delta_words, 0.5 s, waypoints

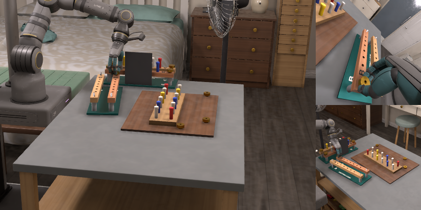R -150 580 1975, 0 100 -1, -41 -1 -91, 18, tips 13 23 104, 18 53 105, 3 54 105. Base. Camera 662, 1 34 94, 100 -2 0

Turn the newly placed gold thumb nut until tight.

R left 1 up 1 cw 13 close 15t500516495i500492497m500495498 B500500500
